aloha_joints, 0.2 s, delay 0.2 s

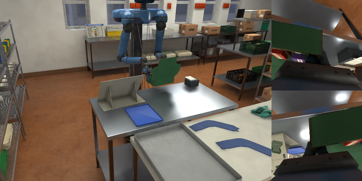R joints -25 -22 125 -14 -70 28, 402 -122 110, 57 1 -82, 2 100 3, 14. L joints -24 -19 124 -11 -79 23, 396 123 106, 46 0 -89, 1 100 0, 13. Torso joints 828. Base. Camera 2091 -1247 927, -79 45 -42, 49 87 2
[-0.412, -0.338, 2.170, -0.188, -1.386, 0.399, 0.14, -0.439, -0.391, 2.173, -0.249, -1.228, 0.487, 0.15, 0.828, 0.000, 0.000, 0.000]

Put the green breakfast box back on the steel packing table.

[-0.432, -0.342, 2.175, -0.202, -1.387, 0.423, 0.00, -0.426, -0.406, 2.185, -0.231, -1.209, 0.481, 0.08, 0.829, 0.045, 0.066, 0.000]
